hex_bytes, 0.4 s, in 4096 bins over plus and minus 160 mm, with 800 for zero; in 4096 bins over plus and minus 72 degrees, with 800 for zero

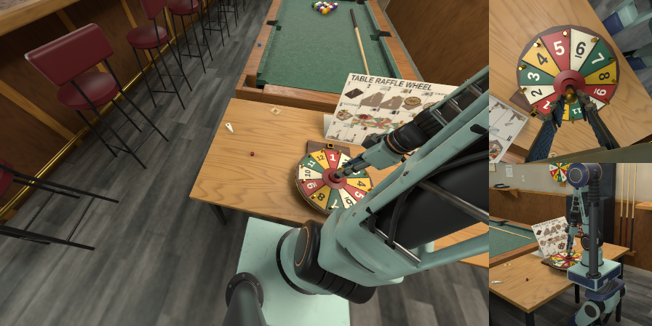R 366 514 285, -14 98 13, -67 0 -74, 31. Base. Camera 660, 0 86 52, 100 0 0

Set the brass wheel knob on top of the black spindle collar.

7FB7FD8007FD7FD7FAAD2800800800
